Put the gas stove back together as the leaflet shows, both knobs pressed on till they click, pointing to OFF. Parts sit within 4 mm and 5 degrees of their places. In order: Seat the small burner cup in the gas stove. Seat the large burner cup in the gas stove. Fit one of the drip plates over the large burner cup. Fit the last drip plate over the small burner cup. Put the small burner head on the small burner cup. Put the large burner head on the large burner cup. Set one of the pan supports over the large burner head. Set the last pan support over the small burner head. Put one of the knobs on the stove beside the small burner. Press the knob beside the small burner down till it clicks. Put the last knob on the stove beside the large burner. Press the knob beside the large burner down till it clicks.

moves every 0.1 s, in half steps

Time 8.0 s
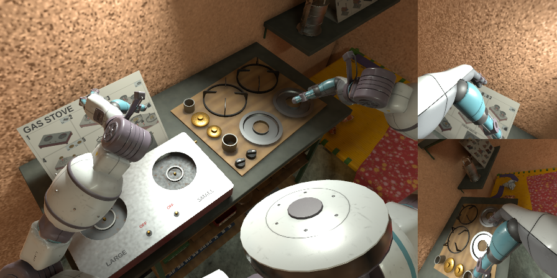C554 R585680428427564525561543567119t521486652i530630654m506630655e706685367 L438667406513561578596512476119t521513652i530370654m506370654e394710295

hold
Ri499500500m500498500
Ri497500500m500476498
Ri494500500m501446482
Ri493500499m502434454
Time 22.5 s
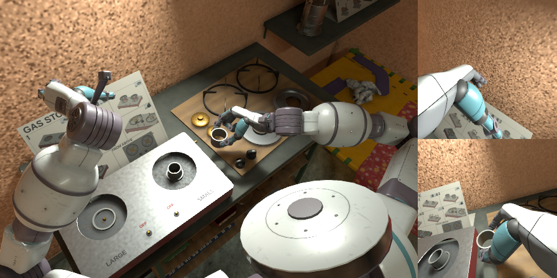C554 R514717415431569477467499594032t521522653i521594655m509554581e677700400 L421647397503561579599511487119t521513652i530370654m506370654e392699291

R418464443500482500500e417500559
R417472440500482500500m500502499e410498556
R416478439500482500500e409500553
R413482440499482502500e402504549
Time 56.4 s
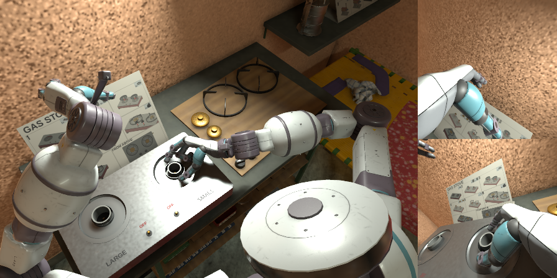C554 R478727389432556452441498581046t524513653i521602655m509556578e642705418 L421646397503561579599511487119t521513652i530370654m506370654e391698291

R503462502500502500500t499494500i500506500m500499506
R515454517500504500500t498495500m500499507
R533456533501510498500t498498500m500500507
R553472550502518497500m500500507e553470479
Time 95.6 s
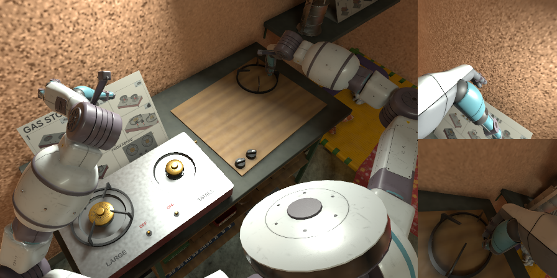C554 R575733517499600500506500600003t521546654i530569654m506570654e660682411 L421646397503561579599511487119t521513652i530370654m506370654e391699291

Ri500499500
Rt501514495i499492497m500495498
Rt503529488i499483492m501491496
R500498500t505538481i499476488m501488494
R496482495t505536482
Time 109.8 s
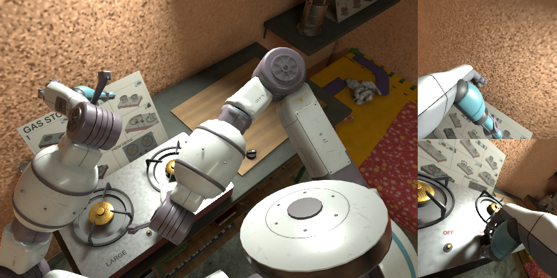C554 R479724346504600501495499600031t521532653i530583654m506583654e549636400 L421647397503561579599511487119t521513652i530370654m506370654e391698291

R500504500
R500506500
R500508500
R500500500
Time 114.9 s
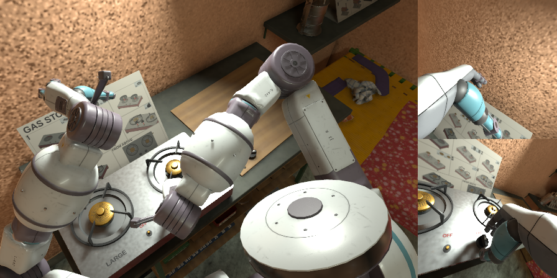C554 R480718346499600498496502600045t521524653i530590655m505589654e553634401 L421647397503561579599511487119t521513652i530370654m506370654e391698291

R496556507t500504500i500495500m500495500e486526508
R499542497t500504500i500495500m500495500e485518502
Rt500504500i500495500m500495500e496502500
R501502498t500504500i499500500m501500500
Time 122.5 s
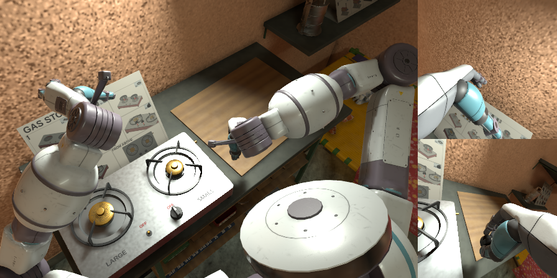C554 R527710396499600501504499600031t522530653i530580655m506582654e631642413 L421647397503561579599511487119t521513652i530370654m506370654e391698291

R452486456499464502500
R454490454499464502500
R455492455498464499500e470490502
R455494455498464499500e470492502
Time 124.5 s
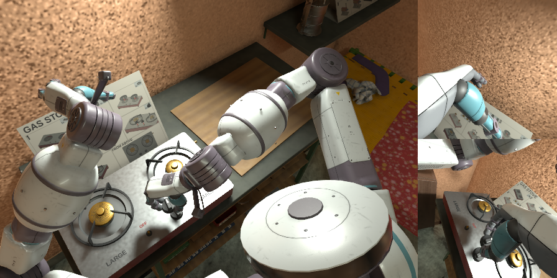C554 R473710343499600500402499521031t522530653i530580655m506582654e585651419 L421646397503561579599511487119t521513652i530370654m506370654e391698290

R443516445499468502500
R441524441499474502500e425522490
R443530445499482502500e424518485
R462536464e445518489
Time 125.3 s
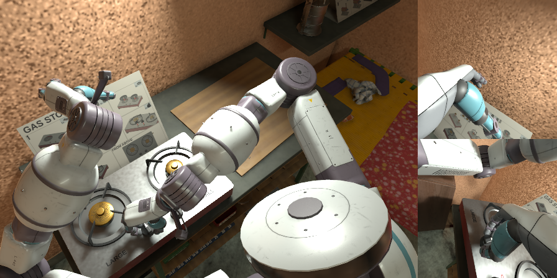C554 R460719331498600500400498504031t522530653i530581655m506582654e565658416 L421646397503561579599511487119t521513652i530370654m506370654e391698291

hold
hold
R504504498503504499500
R507506497506506502500
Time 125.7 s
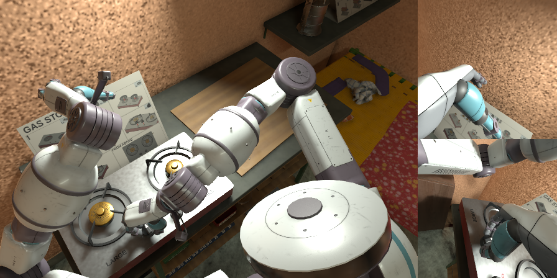C554 R461719330498600501400498505031t522530653i530580655m506582654e565657416 L421647397503561579599511487119t521513652i530370654m506370654e391698291

R504508498
R501510498
R500512500501500498500
R500512500
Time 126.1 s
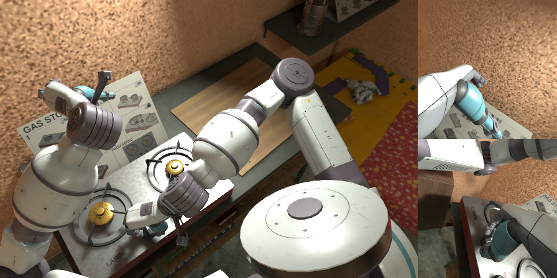C554 R461721330498600503400498506031t522530653i530580655m506582654e563657415 L421646397503561579599511487119t521513652i530370654m506370654e391698291

R500510500
R502512501i500496499m500499500
R500498500t500506499
hold
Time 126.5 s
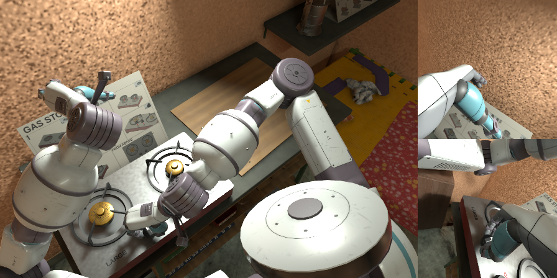C554 R461721330498600503400498506031t521530653i530580655m506583654e563658415 L421647397503561579599511487119t521513652i530370654m506370654e391698291

Rm500498500
Rt501506499
hold
hold
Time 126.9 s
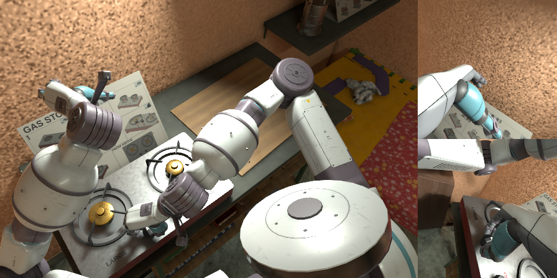C554 R461722330498600503400498506031t522530653i530580655m506582655e563657415 L421646397503561579599511487119t521513652i530370654m506370654e391698291

R501496503496502500500
R501492503491502499500
R501490503487502501500
R501490503486502500500
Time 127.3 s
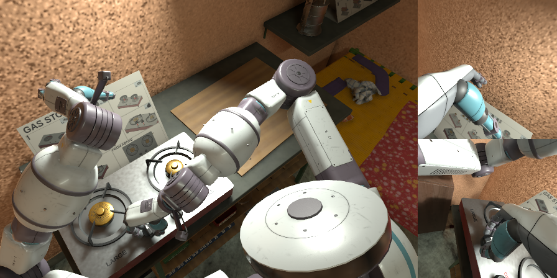C554 R461720330498600497400499508031t522530653i530580655m506582655e565660417 L421646397503561579599511487119t521513652i530370654m506370654e391698291

R500492504488502500500
R498496506490502501500
hold
hold
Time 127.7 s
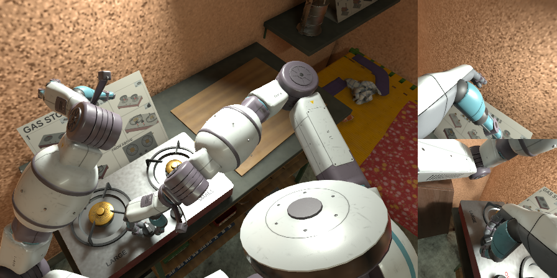C554 R461719331498599490400499509031t522530653i530580655m506582655e568663419 L421647397503561579599511487119t521513652i530370654m506370654e391698291

hold
hold
R498504499501498498500
R497508501504496498500
R497510501
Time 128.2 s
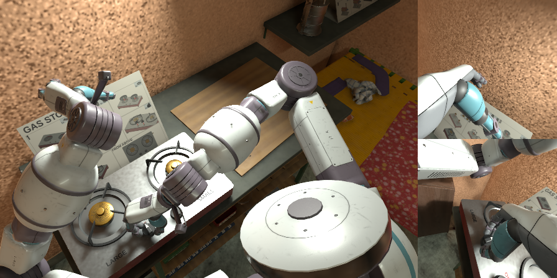C554 R461720331499600491400500507031t522530653i530580655m506582655e568663418 L421646397503561579599511487119t521513652i530370654m506370654e391698291

R498510499500500500500
R501512498
R500512500
R500512500
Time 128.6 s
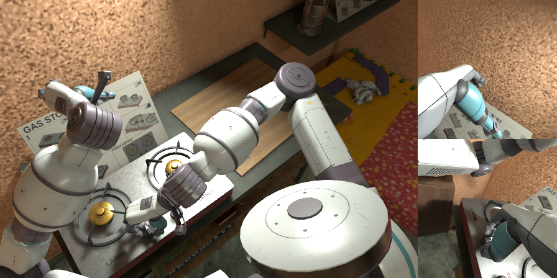C554 R460723331499600491400500507031t522530653i530580655m506582655e567664418 L421646397503561579599511487119t521513652i530370654m506370654e391698291

R500512500i499495499m501497499
R501508498
R503506499
R503506499m500497499
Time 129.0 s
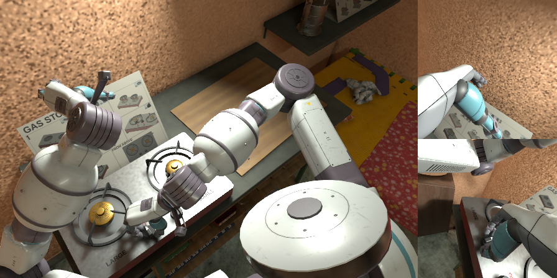C554 R460724331499600491400500507031t522531653i530581655m506583655e567665419 L421647397503561579599511487119t521513652i530370654m506370654e391698291

R501506498i500495498
R501508498
hold
R500498500
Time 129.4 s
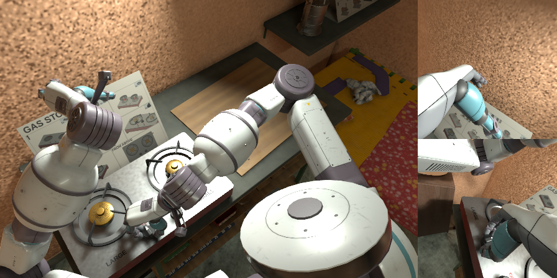C554 R460725331499600491400499507030t521531653i530580655m506582654e567666419 L421646397503561579599511487119t521513652i530370654m506370654e391698291

hold
hold
hold
hold
hold
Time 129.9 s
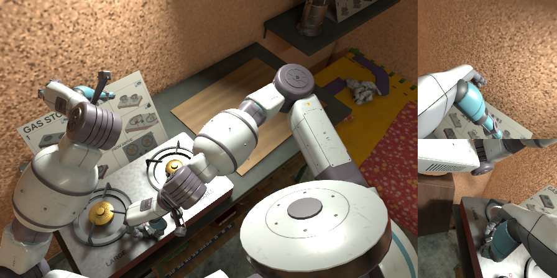C554 R460725331499600491400500507031t522530653i530580655m506582655e567666419 L421647397503561579599511487119t521513652i530370654m506370654e391698291

R503502499t501504499i500497499m500498499
R503504499t500501500i500499500m500499500
Rt500499500i500501500m500501500
hold
Rt500499500i500501500m500501500
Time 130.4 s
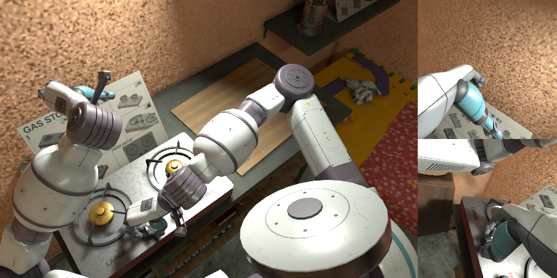C554 R460725331499600491400499507033t521530653i530582655m506584655e567666419 L421646397503561579599511487119t521513652i530370654m506370654e391698291

Rt500498500i500501500m500501500
R500496500t500496500i500504500m500504500
R500484500t500493500i500511500m500510500
R500462500t500491500i500513500m500512500
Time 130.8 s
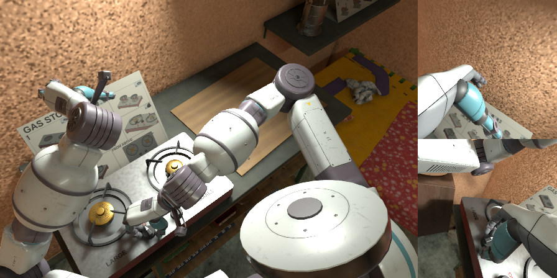C554 R460724331499600491400500507038t521527653i530585655m506586654e567665418 L421647397503561579599511487119t521513652i530370654m506370654e391698291

R503448502t500489500i500512500m500511500
R520462506504500500500t500493500
R541486510510500499500t500497500
R551498513512500500500
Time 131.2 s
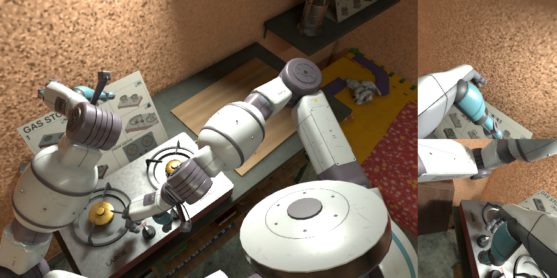C554 R465716332499600495400499507062t521516653i530599655m506599654e571659418 L421647396503561579599511487119t521513652i530370654m506370654e391698290

R546500513510500499500e534478503
R528500508506500499500
R509500501
hold
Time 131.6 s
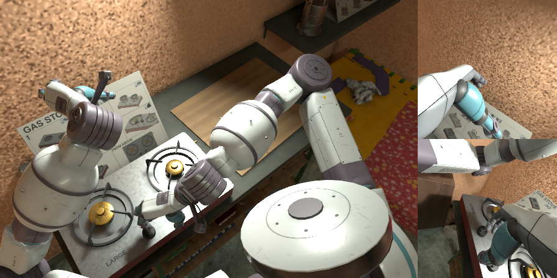C554 R472716334499600499400499507062t521516653i530599655m506599654e576657419 L421646397503561579599511487119t521513652i530370654m506370654e391698290

hold
hold
R500504500501500498500
R500508500
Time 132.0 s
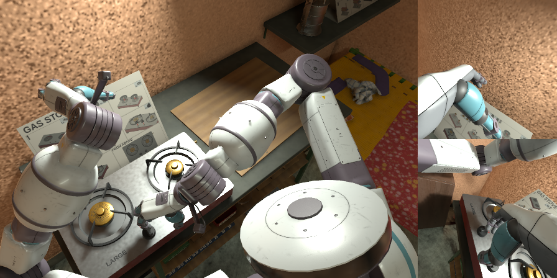C554 R471716334499600500400499507062t521516653i530599655m506599654e576657419 L421646397503561579599511487119t521513652i530370654m506370654e391698291

R498512499
R498512499
R500516500
R500520500i500502500
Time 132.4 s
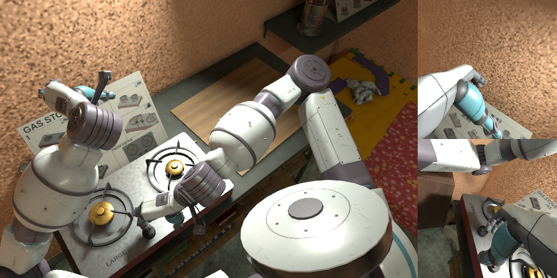C554 R471717334499600500400499507062t521516653i530598654m506599654e575658419 L421646397503561579599511487119t521513652i530370654m506370654e391698291

R502524501
R502528501
R502532501i500503501
R502534501
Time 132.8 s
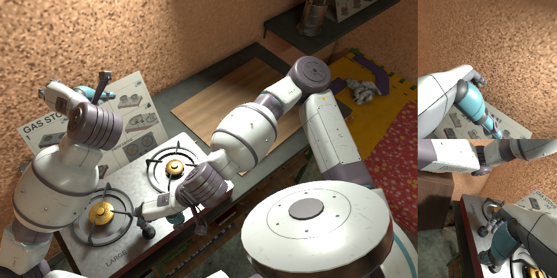C554 R471718334496600499400496507062t521516653i530598654m506599654e576659420 L421646396503561579599511487119t521513652i530370654m506370654e391698290

R502538501
R496502502501500498500i500504502
hold
Ri500501501
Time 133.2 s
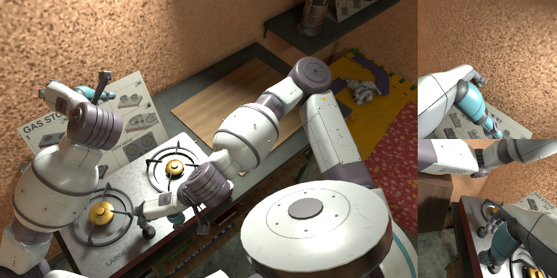C554 R471718334493600499400494507064t521516653i529601655m506599654e577660420 L421647397503561579599511487119t521513652i530370654m506370654e391698291

R499502497500500496500i500498500
hold
Ri501498499
R500500500t500503500m500497500
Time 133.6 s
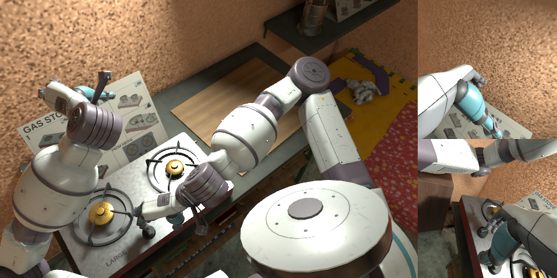C554 R470718334494600499400494508063t521516653i529601655m506599654e576660420 L421646397503561579599511487119t521513652i530370654m506370654e391698291

R502494501t500505500i501495500m500495500
R494490498499500497500t500505500i500495500m500495500
R474492493500500496500t500504500i500495500m500495500
R458498488502500494500t500504500i500495500m500495500
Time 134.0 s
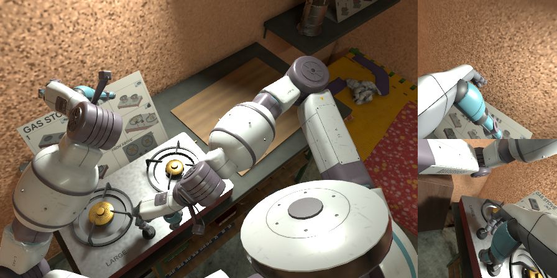C554 R470716334496600499400496508054t521521653i530596655m506594654e573659419 L421646397503561579599511487119t521513652i530370654m506370654e391698291

R452500486502500494500i500495500m500495500
R460512489502500494500t500504500i500495500m500495500e455494485
R480542494t500504500i500495500m500495500e469512492
R497556498t500504500i500495500m500495500
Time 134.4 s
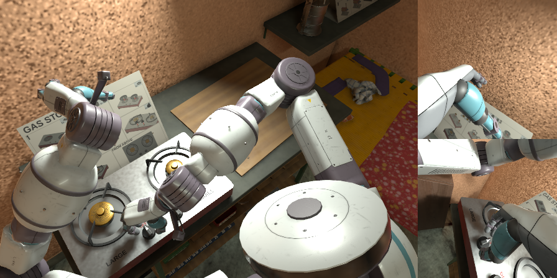C554 R460720331501600500400501508042t521526653i530589655m506587654e564658416 L421646396503561579599511487119t521513652i530370654m506370654e391698291

R503536499t500504500i500495500m500495500
Rt500504500i500495500m500499500
Rt500504500i500495500m500501500
Rt500505500i500500499
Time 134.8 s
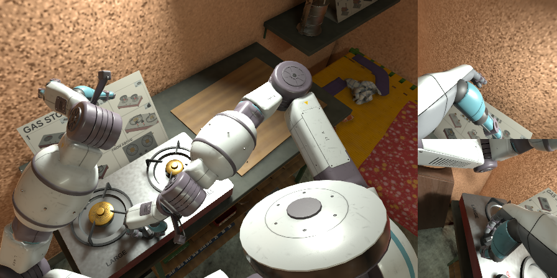C554 R461725331501600500400501508034t522530653i530585655m506585655e563661416 L421646397503561579599511487119t521513652i530370654m506370654e391698291

Rt500505500i500501500
R502500501t499500500i500498500m500499500
R500496500t500503499i500494499m500498499
R500494500t500507498i500491498m500496499
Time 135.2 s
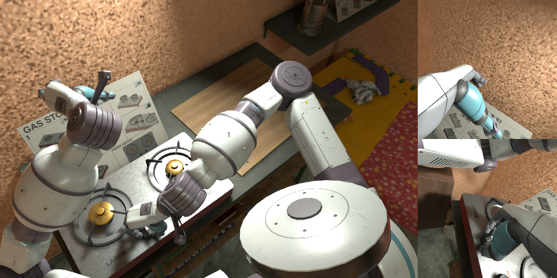C554 R461725331501600500400501508033t521532653i530585655m506585655e563661416 L421646397503561579599511487119t521513652i530370654m506370654e391698291

R500496500t501511497i500490497m500495498
Rm500496499
Ri499491498m500496499
hold
Rt500506499i500495499m500498499
R500498500t500501500i500499500m500499500
Rt500499500i501500500m500501500
R502500501i500501500
Rt500499500m500501500
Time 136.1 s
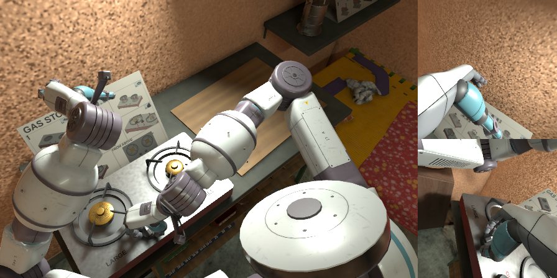C554 R461724331501600500400501508033t522532653i531585655m505585655e563661416 L421646397503561579599511487119t521513652i530370654m506370654e391698291

Ri500501500m500502500
R500498500t500496500i500504500m500504500
R500492500t500492500i500509499m500507500
R500480500t500489500i499511499m500510500
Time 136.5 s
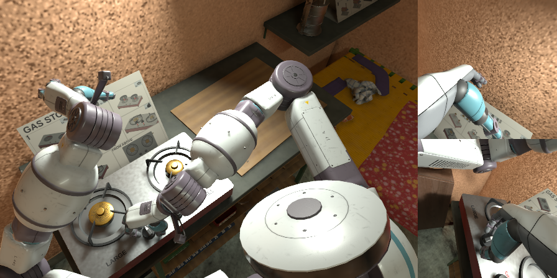C554 R461723331501600500400501508045t521526653i531591654m505591655e563661416 L421647397503561579599511487119t521513652i530370654m506370654e391698291

R500466500t500488500i499511500m500511500
R500452500t500488500i499510500m500511500
R503438499t500488500i500510500m500511500
R510426499t500488500i500511500m500511500e519456493
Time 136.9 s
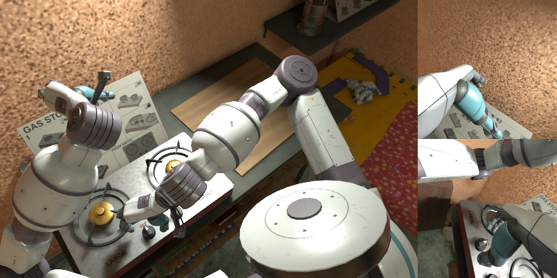C554 R461712331500600500400500507074t521511653i530605654m505605655e565655415 L421647397503561579599511487119t521513652i530370654m506370654e391698291

R524416496t500489500i500511500m500511500e527448491
R540416492t500489500i500511500m501511500e539448494
R558424492t500489500i500510500m501511500e549458498
R569436489t500489500i500509501m500511500e557462500
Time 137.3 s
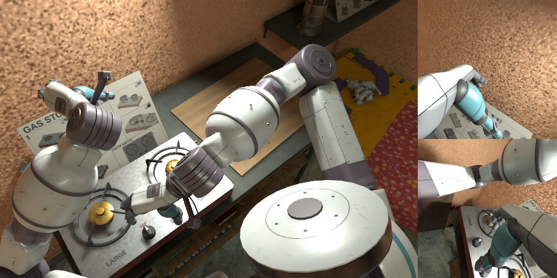C554 R471694329500600500400500508103t521497653i530620655m506620655e573644414 L421647396503561579599511487119t521513652i530370654m506370654e391698290

R574452488t500489499i500510500m500511500e558470502
R569464489t500491499i500508499m500509500e552476500
R552476493
R531486496
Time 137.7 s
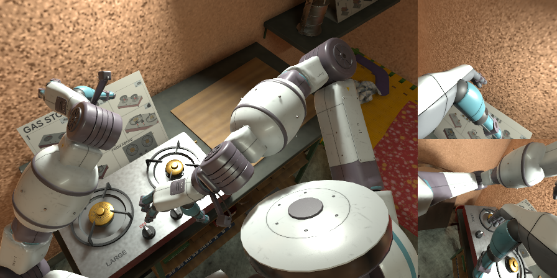C554 R485687327500600500400500507119t521486651i530629654m506630655e585639414 L421646397503561579599511487119t521513652i530370654m506370654e391698290

R513498499
hold
R498500499
hold
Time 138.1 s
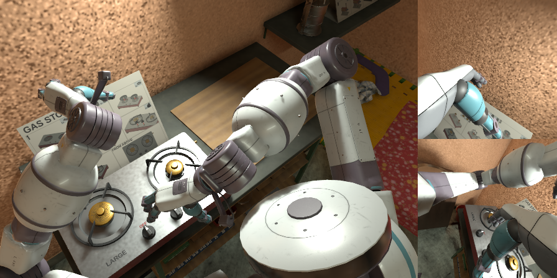C554 R485687327501600500400501507119t521486651i530629654m506630655e586639414 L421647397503561579599511487119t521513652i530370654m506370654e391698290

hold
hold
hold
hold
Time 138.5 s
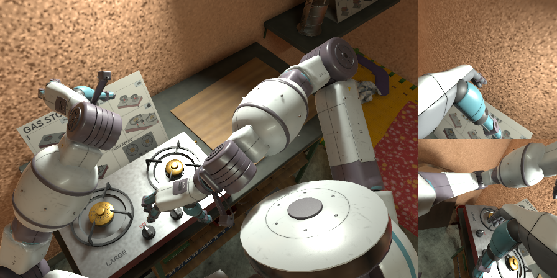C554 R485687327501600500400501507119t521486651i530629654m506630655e586639414 L421647397503561579599511487119t521513652i530370654m506370654e391698290

hold
hold
hold
hold
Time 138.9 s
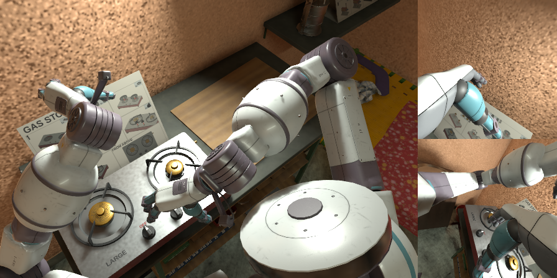C554 R485687327501600500400501507119t521486651i530629654m506630655e586639414 L421646397503561579599511487119t521513652i530370654m506370654e391698290

done
